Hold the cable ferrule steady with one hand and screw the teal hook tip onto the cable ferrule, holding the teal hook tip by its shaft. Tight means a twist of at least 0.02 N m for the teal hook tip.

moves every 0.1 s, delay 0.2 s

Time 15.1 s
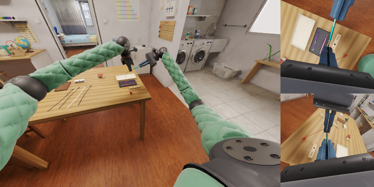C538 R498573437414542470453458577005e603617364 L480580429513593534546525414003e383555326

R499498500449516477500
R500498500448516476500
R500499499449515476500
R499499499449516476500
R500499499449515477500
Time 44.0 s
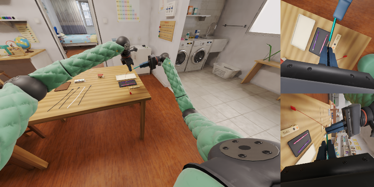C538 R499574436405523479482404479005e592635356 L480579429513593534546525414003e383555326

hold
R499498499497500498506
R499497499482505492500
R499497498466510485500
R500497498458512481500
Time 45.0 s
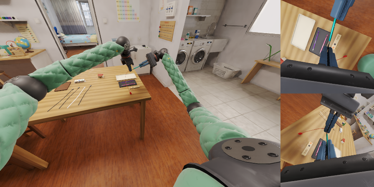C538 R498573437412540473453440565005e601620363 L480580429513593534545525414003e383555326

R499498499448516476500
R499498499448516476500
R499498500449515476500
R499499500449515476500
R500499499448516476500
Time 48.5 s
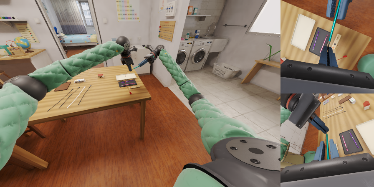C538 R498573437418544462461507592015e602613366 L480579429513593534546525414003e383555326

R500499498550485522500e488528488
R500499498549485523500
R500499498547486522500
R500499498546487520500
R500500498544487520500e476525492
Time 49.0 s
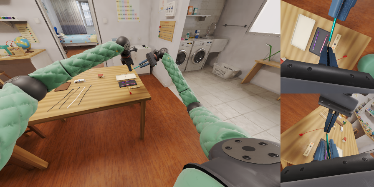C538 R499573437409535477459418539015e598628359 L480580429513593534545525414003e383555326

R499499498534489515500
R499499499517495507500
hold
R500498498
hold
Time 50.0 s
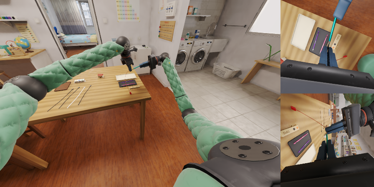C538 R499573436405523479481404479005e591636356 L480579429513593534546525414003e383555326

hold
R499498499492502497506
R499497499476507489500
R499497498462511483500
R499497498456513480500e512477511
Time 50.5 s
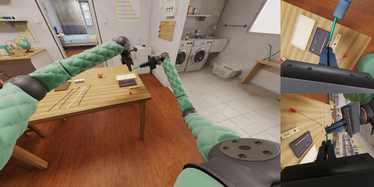C538 R499573436406527479473404497005e594633357 L480579429513593534546525414003e383555326

R499497499453514479500
R499497500452514478500
R499497500450515478500
R499497499450516477500e499477514
R499498499449515477500
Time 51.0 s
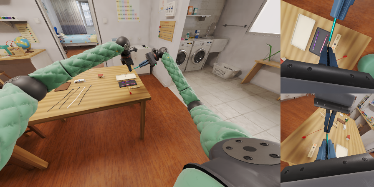C538 R498573437414542471453456576005e601618363 L480580429513593534546525414003e383555326

R499498500449515477500
R499498500449515476500
R499499499448516476500
R499499499449516476500
R499499499449515477500
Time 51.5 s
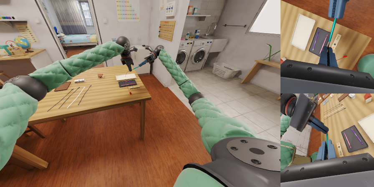C538 R498573437422540452482559579005e602608369 L480580429513593534546525414003e383555326

R499499499449515477500
R500499499448515476500
R500499499448515476500
R500499498450515477500
R500499498449515476500
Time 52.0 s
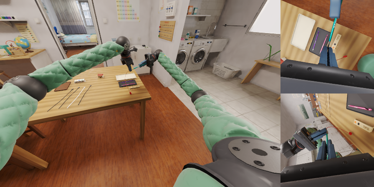C538 R498574437420521443531595492005e606603368 L480580429513593534546525414003e383555326

R501499498449515476500
R500500498450515476500e519494492
R500499498453514478500
R500499498461512482510
R500499498478506490500
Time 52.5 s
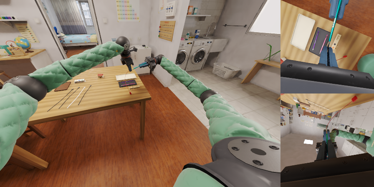C538 R498574437411507454546527415005e620599363 L480580429513593533545524414003e383555326

R500499498493502496500
R499498498499500499500
R500498499504499502500
R499498499520494509500
R499498499536489516500
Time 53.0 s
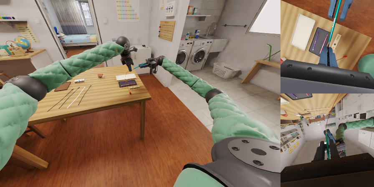C538 R498574437410507458543508410015e623597362 L480580429513593534545525414003e383555326

R499498500545487520500
R499497499550486522500
R499497499551485523500
R499496499553484524500
R499497498552484523500
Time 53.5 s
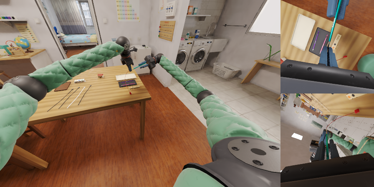C538 R498574437418516445541583462015e610603367 L480580429513593534546525414003e383555326

R499497498553484523500
R499496498552485523500
R499496498551485523500
R500497498551485523500
R500498498551485523500
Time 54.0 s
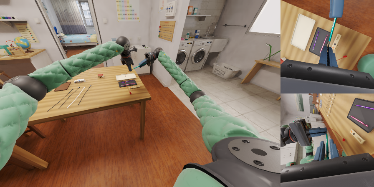C538 R498573437423536448497580560015e602606369 L480580429513593534546525414003e383555326

R500498497551485523500e492518495
R500497497553484524500
R500498497552484523500
R500498497552484523500
R500499498551485523500
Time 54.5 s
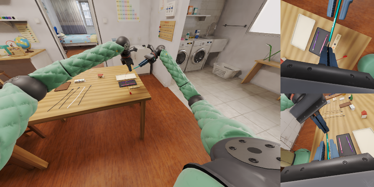C538 R498573437417544466456487589015e601615365 L480580429513593534545525414003e383555326

R500499498549486522500e487529488
R500499498548485522500
R499499498547485521500
R499500498546486521500
R500500498541488519500
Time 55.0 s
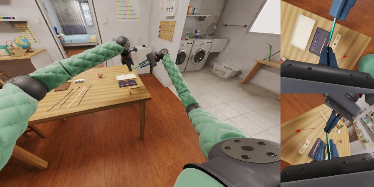C538 R499573436408532478463410522015e596629359 L480580429513593534545525414003e383555326

R500499499526492512500
R499498499510497504500
hold
R500498498500500500500
R500498498500500500494
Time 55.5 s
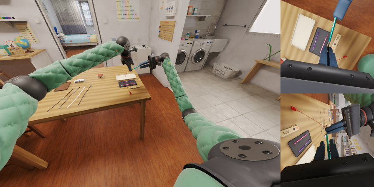C538 R499573436405523478481404480015e591635356 L480580429513593534546525414003e383555326

L500498499
R499498499
R499498499500500500497
hold
R500498498500500500497
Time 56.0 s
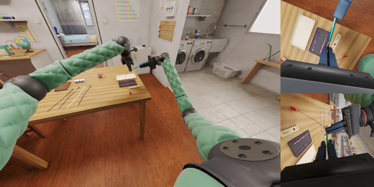C538 R499574436405523478481404480005e591635356 L480580429513593534546525414003e383555326

hold
hold
R499498499499500500504
R499498499487504494500e499495504
R499497499471508487500
R499496498461511483500
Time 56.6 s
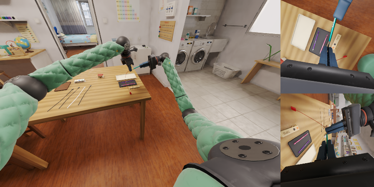C538 R499574436405524478480404483005e592635356 L480580429513593534546525414003e383555326

R499497498456513480500
R499497499453514479500e510474514
R499497500452515478500
R499498500451515478500
R499497499450515477500e498477514
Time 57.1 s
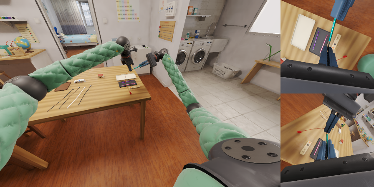C538 R498573437412539474454435560005e600621363 L480580429513593534546525414003e383555326

R499498499449515477500
R499498500450515477500
R499499500449516476500
R499499499448516476500
R499499499449515477500
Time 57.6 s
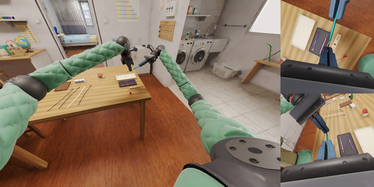C538 R498573437420542457470534589005e601609368 L480579429513593534545525414003e383554326

R500499499449515476500
R500499499449515476500
R500499499449515477500
R500499499449515476500e506499497
R500499498449515476500
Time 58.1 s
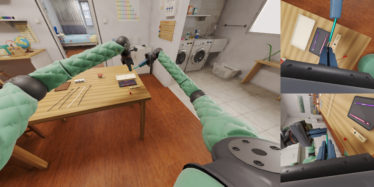C538 R498573437422527444519596519005e605604369 L480579429513593534545525414003e383554326

R500499498450515477500
R501499498454513479500
R501499498458512481500
R500499497461512482500
R500498497465510483500
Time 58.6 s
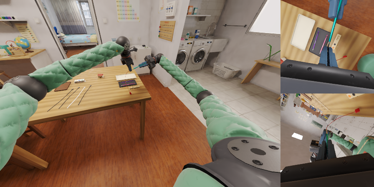C538 R498574437414510449547555431005e616601364 L480580429513593533545524414003e383555326

R500498498470508486500
R500498498473507487500
R500499498475507488500
R500498498478506490500
R500498497480506491500
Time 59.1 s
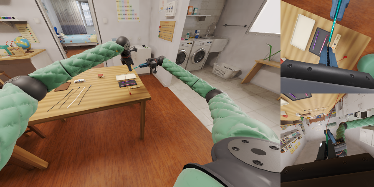C538 R498574437408507461539492408005e626595361 L480580429513593533545524414003e383555326

R500498497486504493500
R500498498
hold
hold
hold
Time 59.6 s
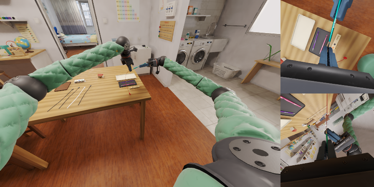C538 R498574437406508466529464411005e629591360 L480580429513593533545525414003e383555326

hold
hold
hold
hold
hold
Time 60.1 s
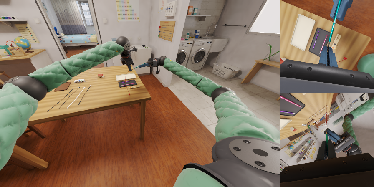C538 R498574437406508466529465411005e629591359 L480580429513593534545525414003e383555326

hold
hold
hold
hold
hold
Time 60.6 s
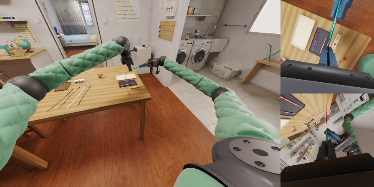C538 R498574437406508466529465411005e629591359 L480580429513593534545525414003e383555326

hold
hold
R500498498500500500525
hold
hold
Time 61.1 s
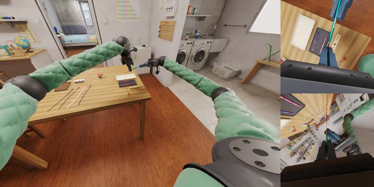C538 R498574437406508466529465411005e630591359 L480580429513593534545525414003e383555326

hold
hold
hold
R505496501
R517493506
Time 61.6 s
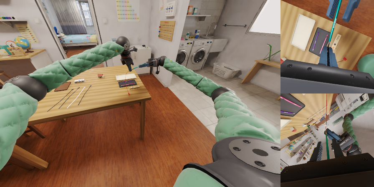C538 R498574437406508466529465411030e630591359 L480580429513593534546525414003e383555326

R532489511
R546485514
R552483505
R549486486
R539489472 L495500499500497499500
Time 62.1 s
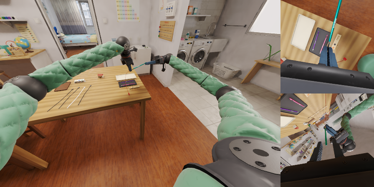C538 R518569442406508466529465411030e637586355 L480580429513593534546525414003e383555326

R523493467 L487503500498491498500
R510497473 L479507502495484495500
R503499486 L476509504493475493500
R500499497499499500500 L477511504492469492500
L478512504491466492500
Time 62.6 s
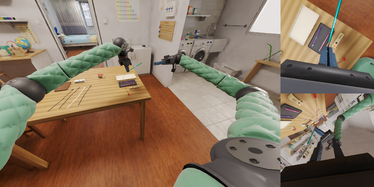C538 R530566430406508466529465411030e651580344 L472583431511595530566516427003e380557325

L477511503491466493500
L478511501492466494500
L477514500492465495500
R499498498 L477516499492465495500
L477516498493466496500e504516501
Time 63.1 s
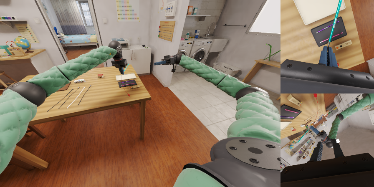C538 R529566429407508465530464412030e650581344 L460591433507598520598496482003e379562324

L477517497493465497500
L479518496493465497500
L480518495493465498500
L481519494493464499500
L482519494494465500500
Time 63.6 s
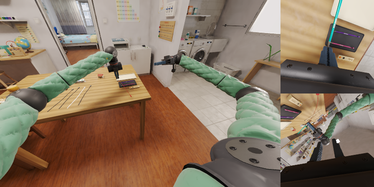C538 R530566429407508465530464412030e651581344 L448601431503599510588492548003e377569322

L483521493494466500500
L485525492495468500500
L488527493496475501500
L492523496498488501500
L496518498500497500500
